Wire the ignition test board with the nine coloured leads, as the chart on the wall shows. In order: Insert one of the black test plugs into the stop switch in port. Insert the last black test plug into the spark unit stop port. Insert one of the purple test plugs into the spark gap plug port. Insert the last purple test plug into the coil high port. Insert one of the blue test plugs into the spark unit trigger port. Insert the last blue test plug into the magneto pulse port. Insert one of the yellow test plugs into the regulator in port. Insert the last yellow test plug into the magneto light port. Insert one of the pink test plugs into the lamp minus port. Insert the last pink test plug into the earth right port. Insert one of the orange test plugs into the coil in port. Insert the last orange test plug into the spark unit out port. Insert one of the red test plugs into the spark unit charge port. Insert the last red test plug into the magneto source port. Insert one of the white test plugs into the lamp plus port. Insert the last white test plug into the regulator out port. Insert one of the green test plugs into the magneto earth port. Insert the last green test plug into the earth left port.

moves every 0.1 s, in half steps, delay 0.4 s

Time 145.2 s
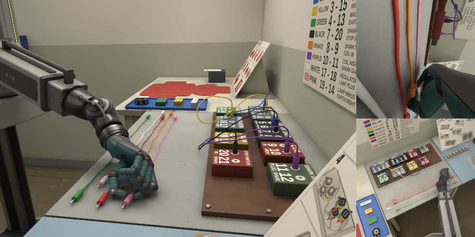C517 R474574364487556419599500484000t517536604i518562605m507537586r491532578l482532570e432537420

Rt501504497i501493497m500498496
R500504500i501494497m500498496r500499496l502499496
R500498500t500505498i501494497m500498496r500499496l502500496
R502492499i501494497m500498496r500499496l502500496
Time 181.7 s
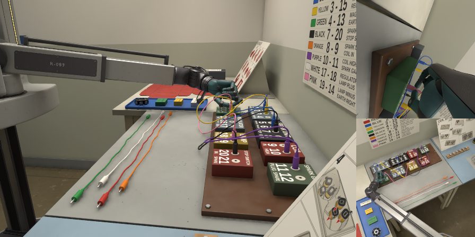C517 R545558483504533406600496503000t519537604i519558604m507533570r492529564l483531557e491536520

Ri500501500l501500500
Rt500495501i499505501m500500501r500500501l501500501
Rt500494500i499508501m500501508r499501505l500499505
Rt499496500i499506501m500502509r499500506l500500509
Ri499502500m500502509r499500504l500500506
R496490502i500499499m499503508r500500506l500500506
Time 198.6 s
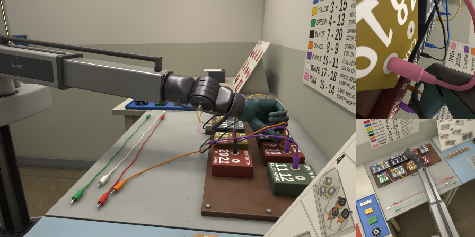C517 R566559406564545438568503573000t518537605i520556603m507532570r492529564l482531557e492530423

Rt500499500i500501500r500500499
Rt500497499i499503500
Rt500493500i499508501m500501505r500500503l500500502
Rt500493499i498509501m500502509r499501506l500500505
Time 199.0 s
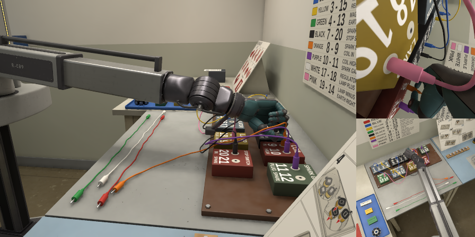C517 R566559406564545438568503573000t518536605i520558604m507532570r492529564l482530557e492530423

Rt500497500i499505501m500502509l500500507
R497496499i499501500m500503509l500501508
R491478500i500499500m500502507r500500506
R479458498t500501500m500501506r500500505
R471438498i500499500r500501504l501501502
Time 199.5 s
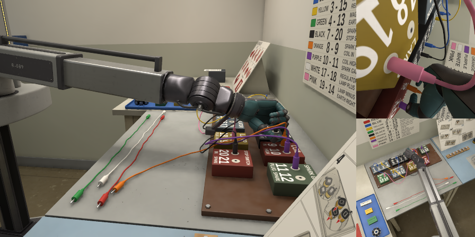C517 R566559405564545438568503573006t518529604i518566605m507534576r492529569l482530560e492530423

R463428497500502500500m499501502r500501502l500501502
R449440490501510502500r500501502l500501502
R434462482501520502500l500501502
R423488476503528501500m500500501l500501503
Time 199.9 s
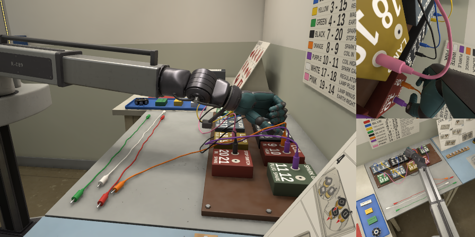C517 R563553405564545438568503573006t518530604i518566605m507536585r492530575l482531567e490526423

R412506472503534503500l500500502
R410514471502536504500
R408516472502536504500
R408518472502538504500
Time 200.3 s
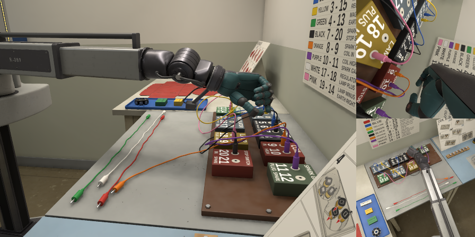C517 R550542402557546432575503566006t518530604i518566605m506536586r492531578l482532569e480515424

R408520472502538505500
R407520470502538505500
R407520470501538506500
R407526470500538504500
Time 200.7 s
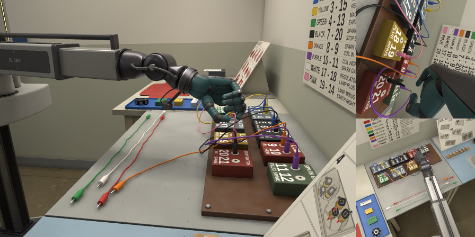C517 R532544396539548422588503547006t518530604i518565605m506536587r492531578l482532570e465516429

R408532472502538504500
R410538471502536505500
R412540470502536505500
R414540471502536504500
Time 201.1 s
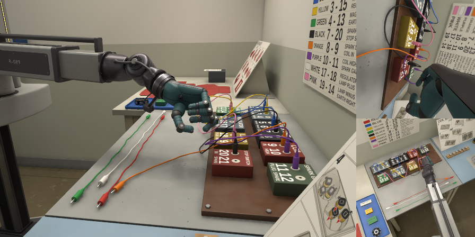C517 R508549388512550415598506518006t518530604i518565605m506536587r492531578l482532570e453518432

R417540472502534504500
R425536475502530505500
R433534478502528505500
R450526481502522504500
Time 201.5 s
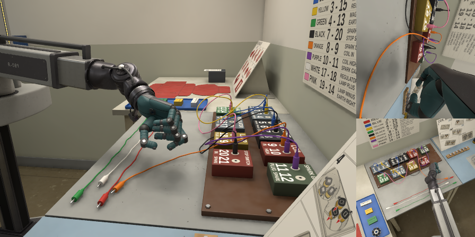C517 R487556382489552415599508491006t518530604i518565605m506536587r492531578l482532570e443522433

R464520488501516502500
R481512493501508502500
hold
R502502499
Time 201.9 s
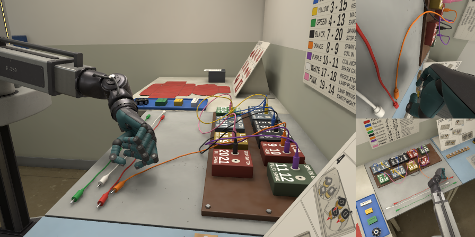C517 R471563376470553420595510470006t518530604i518565605m506536587r492531578l482532570e437528432

hold
hold
hold
R499504498499508498500t500501499i500499499
R499508498499518498500t500504498i500496498m500499498r500500498l501500499
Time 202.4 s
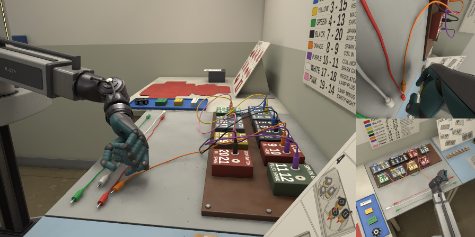C517 R467565375466553422593511466006t518530604i518565605m506536587r492531578l482532570e435530431

R502512499500526496500t500501499i500499499m500500499r499500500l501500500
R502516499500530496500t500503499i500497499m500500499r500500499l501500499
R501520497498526496500t500499501i500501501m500501501r500500501l500500501
R501524497499520498500
R502528499500512500500i500501501
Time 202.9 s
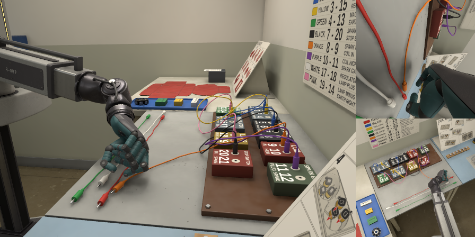C517 R467566375461553424591510460004t518531604i518564604m506536586r492531578l482532570e437530432

R502528499
R500518500
R500506500
hold
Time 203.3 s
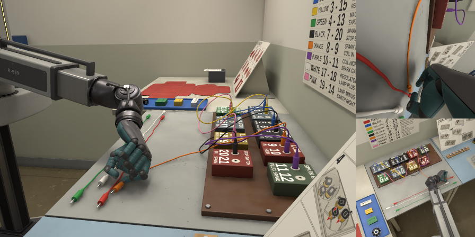C517 R466570375449554433582506443003t518532604i518564605m506536586r492531578l482532570e445534432

hold
hold
hold
R502504499500500500500t500503500i500497499
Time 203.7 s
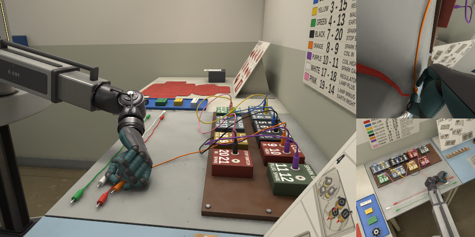C517 R466574375448554434581506442004t517532604i518564605m506536586r492531579l482532570e446537432

Rt500505500i501495499
R500504500
Ri501496499
Ri501496499
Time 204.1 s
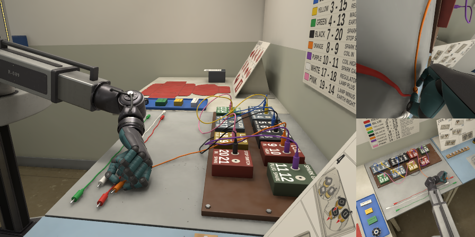C517 R466574375448554434581506442004t517532604i518564605m506536586r492531579l482532570e446537432

Ri500500501
Rt501500499i500497499r500500499
Rt501503498i501495498m500498496r500499496l501500497
Rt501505497i501493496l502499496
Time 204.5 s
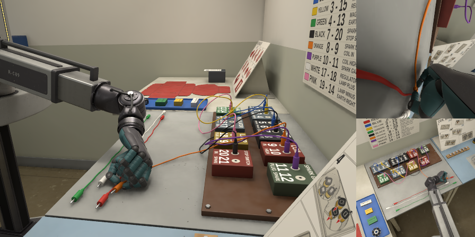C517 R466574375448554434581506441000t517536604i519561604m506536586r492531579l482532570e446537432

Rt501506497i501493496m500498496r500499496
R502500499m500498496r500499496l502500496
R502494499i501494497m500498496r500499496l501499496
R502486499t501505499i501495498m500499496r500499496l501499496
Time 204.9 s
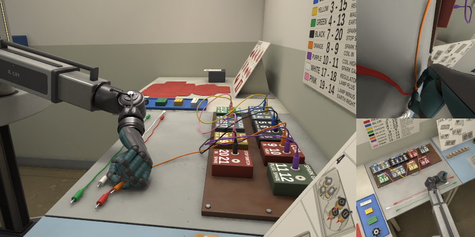C517 R466574375448554434581506442000t517536603i519560604m506536586r492531578l482532570e446537432

R500480500t501502500i501496499m500499496r500499496l501499496
R500476500i500497499m500499496r500499496l500500498
R502472499t500502499m500500497r500500497l500501499
R502478499l500501501
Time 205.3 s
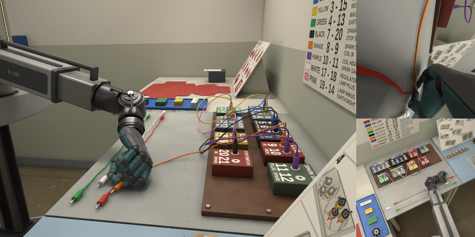C517 R466574375448554434581506442000t517537603i519558603m506534581r492530574l483531565e446537432

Ri501497498m500501500
hold
hold
R501474497
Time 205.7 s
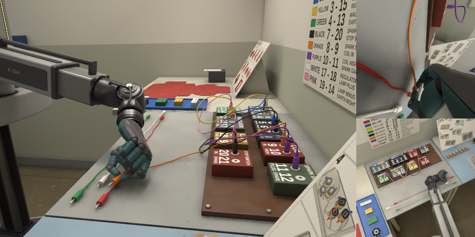C517 R466568375448554434581506442000t518537604i519559604m507532575r492529569l483530560e445533432

R502446499
R503426503502502499500m500500502l500500502
R509420509503502497500m500500501
R521436528510504489500
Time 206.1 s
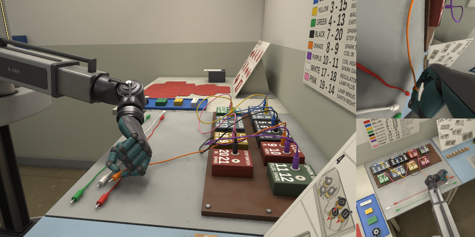C517 R466567375448554434581506442000t518537604i519559604m507533575r492529569l483531561e445532432

R535458548517508484500i500496498
R549476559521510479500m500500499r500501498l501500500
R558484564524512476500
R563488561525512473500t501503498m500500498r500500497
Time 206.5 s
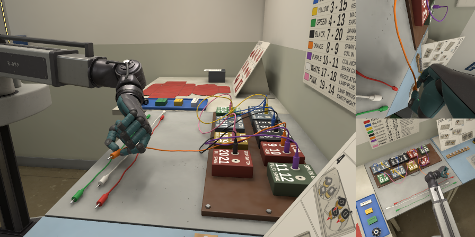C517 R467552376448556435581506441000t518537604i519559604m507533577r492529569l483531561e446519432

R568490557527512472500t501504498i501495498m500500498r499500497l501500499
R572490551528512474500i501495497m500499497r499500496l501501498
R577488548527510472500t500505498i501494497m500499497l501500498
R577490544525510473500m500500497r500500496l501500498
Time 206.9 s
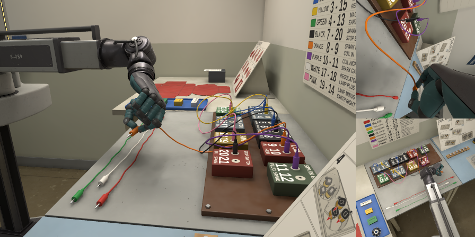C517 R477546389454572448577503436000t518537604i519558604m507533576r492530568l483531561e452508438

R579490538525512473500t500506497
R584490534527512472500m500500498
R586490529527510472500
R587490526527510472500
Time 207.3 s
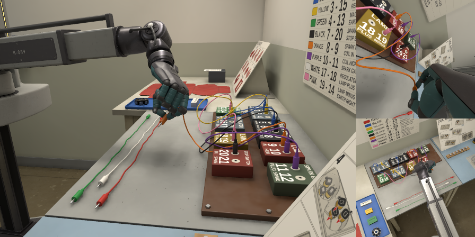C517 R492544402467589467572501431000t518537604i519558604m507532573r492529566l483531559e463501441

R587488522527512472500
R587490517527512472500
R590490514526510470500
R589496512524510471500
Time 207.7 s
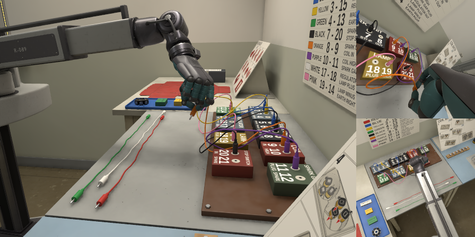C517 R511542412483598488566502425000t517537604i519558604m507533570r492529564l483531557e474496441

R590502509526512470500
R591512507526512470500
R589520503527510472500
R589528501527510472500
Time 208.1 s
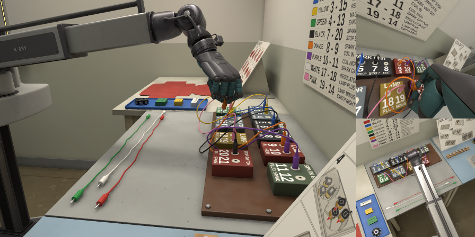C517 R531540418503600508560505420000t517537604i519558604m507533570r492529564l483531557e485493439

R583532499523510474500
R562540500517508479500
R539550500511506486500
R518550496506504493500
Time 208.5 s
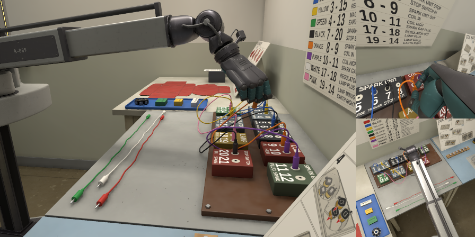C517 R551541421523594527555510417000t517537604i519558604m507533570r492529564l483531557e497496434

R505546496503502497500
R499526498t501504498i501496497
Rt501502499i501497498m500500503r499500500l501500502
Rm500500505r499500502l501500504
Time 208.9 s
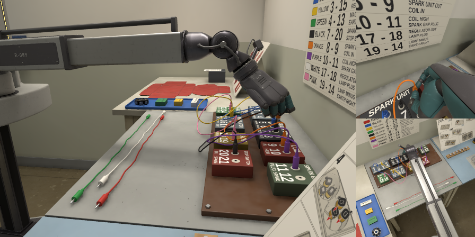C517 R566549422538585537552514416000t517537604i519558604m507533570r492529564l483531557e505507431

Rm500501505r499500503l501501505
R499500498m500501504r500500503
R498504496504500498500
R497508497505500498500
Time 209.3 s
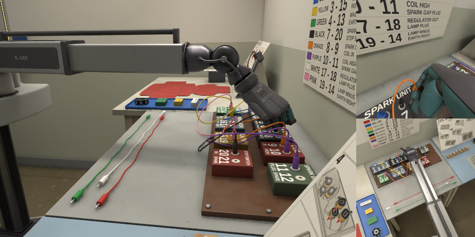C517 R567556422539584538552514415000t518537604i519558604m507532571r492529564l483531557e505513431

R497510497
R499510498m500500501r499500500l500500502
R501512497
R500510500
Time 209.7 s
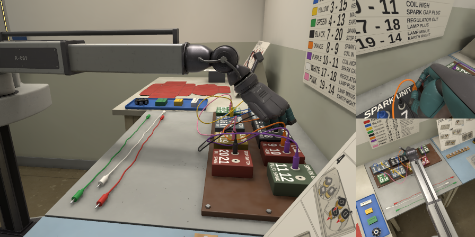C517 R566556422540583539552515416000t518537604i519558604m507533576r492529569l483531561e505513430

R499506498
hold
hold
Ri500496498
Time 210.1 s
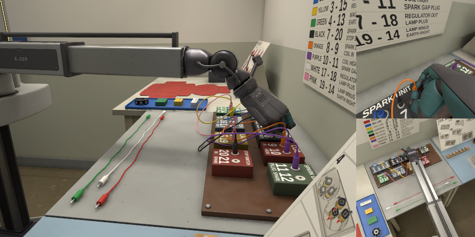C517 R566558422540583540552516416000t518537604i519558604m507533577r492529570l482531562e504515430

Rt500505497i501494497r500500498l501500500
R502502499497500503500t501510494i502490494m500500499
R502500499496500506500t501516490i503485489m500500498r500500497l501500499
R501500497t502521486i504481485m500499496r500500496l501500498
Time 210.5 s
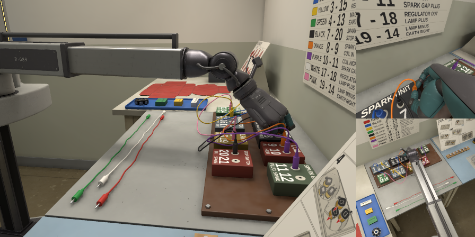C517 R566559422540582540552515416000t518537604i519558604m507533577r491529570l482531562e504516430

R501502497t502520487i503483487m500499496l501500497
R501506497498500501500t502521486i503483486m500499496r500500496l501500497
R501510497t502522485i504482486m500500497r500500496
R501512497
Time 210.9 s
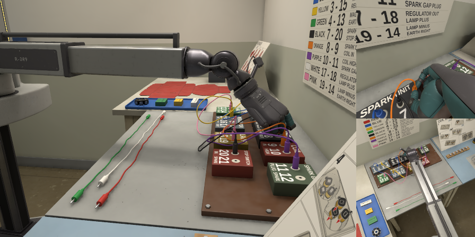C517 R566559422538584538551515416000t518537604i520557603m507533576r492529569l482531562e505515430

R501514497
hold
hold
R502504499
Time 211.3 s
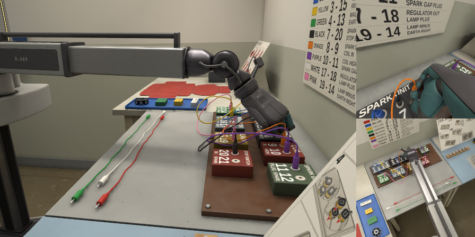C517 R566560421538585538551515415000t518537604i520556603m507532571r492529565l482531558e506516430

R502500499t502521485i504484488
Rt501516490i502489492m500500503r500500502l501500502
R499500498t500505497i500500499m500499507r499501506l500500505
Rt499496500i499508502m499503514r500500509l500501511
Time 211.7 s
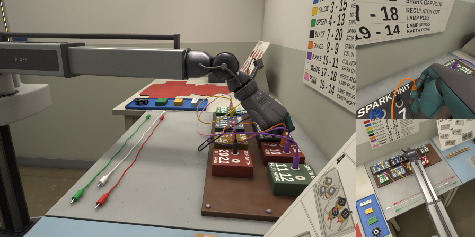C517 R566561421538585538551515415000t519537605i520556603m507533571r492529564l482531557e506517430

Rt499493501i498509502r499502510l500501507
Rt499493501i498508502
Rt500497499i500503501m500501503r500501503l500501502
Rm500501502r500501502l500501505
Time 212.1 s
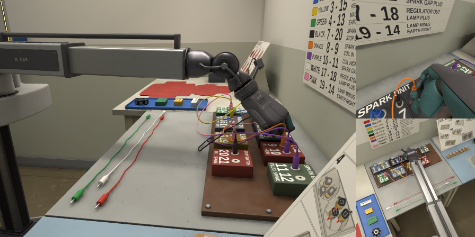C517 R566560421538585538551515415000t518537605i520556603m507532574r492529567l482531559e505516430

Rt500501499i500499500
Rl500501502
Rl500500501
hold
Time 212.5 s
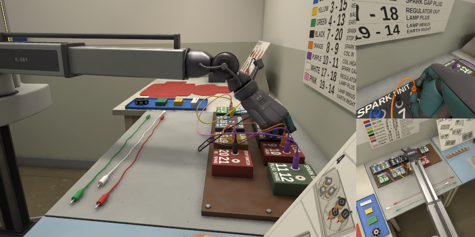C517 R566561421538585538551515415005t517530605i518565605m506535585r491531577l482532566e505516430

Rl500500501
R502498499
R503498501498500496500
R503498503496500491500
R502498504496500491500
R502498504498502492500
R503498501499502494500
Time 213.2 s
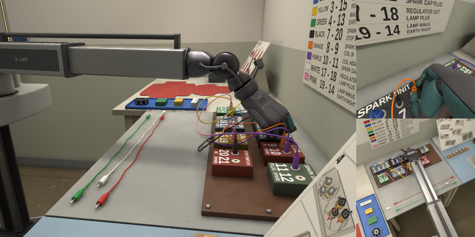C517 R566560421538585537551515415004t517531604i518565605m506536586r491532578l482532570e506516430

hold
hold
Rt500501500i500498500
Rt500505500i501495499
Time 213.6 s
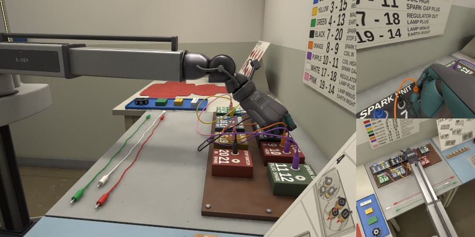C517 R567560422544583535551510415004t517531604i518565605m506536586r491532578l482532570e504518432

hold
Ri501495499
Ri500495499
Rt500501498i500496498
Rt501510494i502489493m500499497r500499496l501500497
Rt502519488i504482486m500498496l502499496
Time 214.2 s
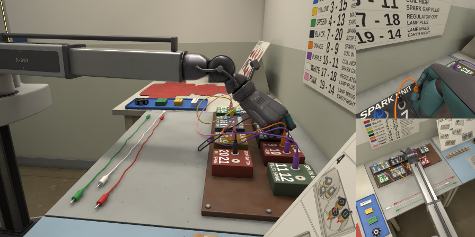C517 R567560422544583535551509415000t517535604i519561604m506536586r491532578l482532570e503518432

Rt503521487i505481485m500498496r500499496
R499502498m500498496r500499496l502499496
R501506497t503521486m500498496r500499496l501499496
Rm501499496r500499496l501499496
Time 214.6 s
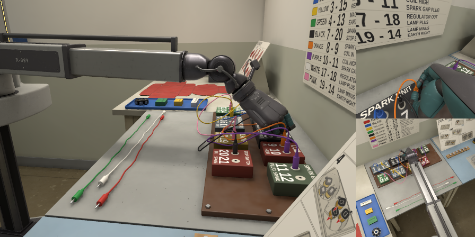C517 R567560422544583535551509415000t517535603i519558604m506536586r491531578l482532570e503518432

Rt503522485i505482485m501499496r500499496l501499496
Rm500499496r500499496l501500497
Rm500499496r500499496
Rm500499496r500499496l500501498
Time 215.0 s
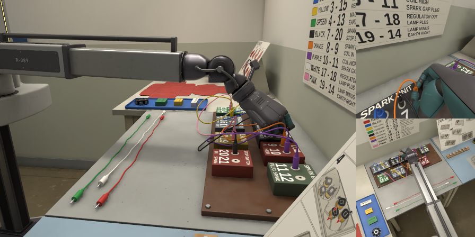C517 R567560422544582535551509415000t518536604i519556603m506533580r492530573l483531564e503518432

R503510497503500501500
R502516495507500501500m500500497r500500496l500501498
R502522495507500501500
R501524497
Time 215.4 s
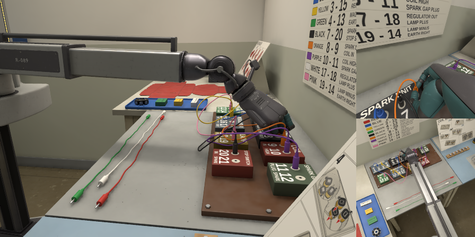C517 R567560422544583535551509415000t518536604i519556603m507532576r492529569l484530560e503518432

Ri504482487m500501498r500500497
hold
hold
R504520498
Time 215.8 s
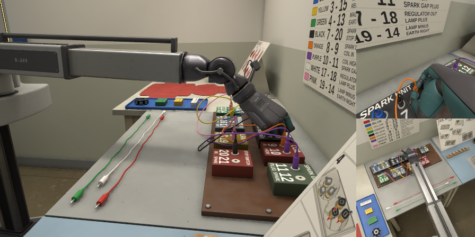C517 R567561422544581538551512415000t519536604i519556602m507532572r492528566l483531557e504519431

R504524498
R504526498
hold
hold
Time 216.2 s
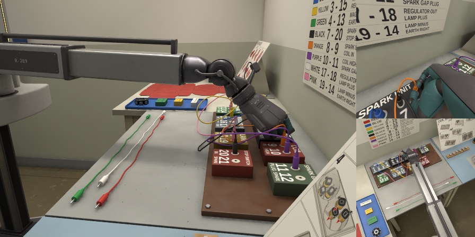C517 R567562422544581538551512415000t520536605i520556602m507533570r492528564l483531556e503520431

R502516499t500520487i503484489
R502508499t500518488i503485490
R502500499t500517489i503486491
R499492498t500516490i503487492
R499492498i503487492
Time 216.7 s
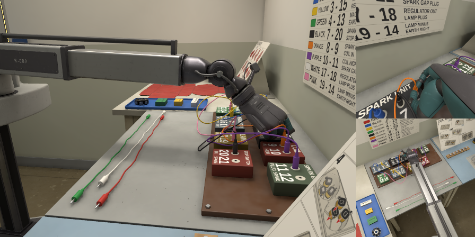C517 R567562422544581538551512415000t520536604i520556602m507533570r492528564l483531556e504521430

Rt500515490
hold
hold
R499496498i503487491
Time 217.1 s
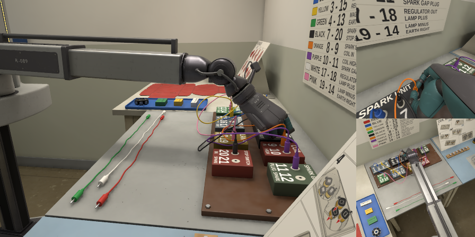C517 R567561422543582538551512415000t519536605i519556603m507533570r492528564l483531556e503519431

hold
R499494498
Rt502514491
R498494496
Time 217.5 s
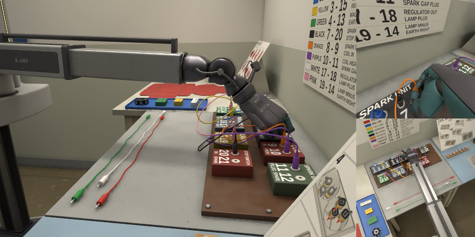C517 R567561422544581538551513415000t518536605i519557604m507533570r492528564l483531556e503519431

hold
hold
R497494499t502514491i503487491
Rt502510494i502492494m500500503r500501502l501500503
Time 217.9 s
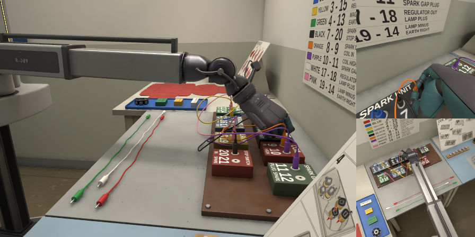C517 R567561422543581538551513415000t517536605i519557604m507533570r492528564l483531556e503519431

R499494498t501502498i500500499m499501510r499502506l500500505
Rt500496499i499507500m499501512r499501507l499501512
Rt500494500i498507501m499503512r500500507l499500508
Rt500494501i499506501m500503508r500500506
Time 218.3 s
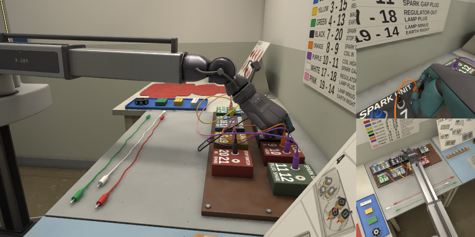C517 R567561422544581538551513415000t517536605i519557604m507533570r492528564l483531556e503519431

Rt500497500i499502501r500501503l500501502
Rt500500499r500501503l500501502
Ri500499500r500501502l500501504
hold
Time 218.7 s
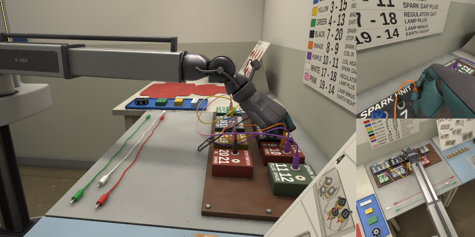C517 R567560422544581538551512415000t517534604i519561604m506533580r491530572l482531564e503518430

hold
hold
hold
R500504500
hold
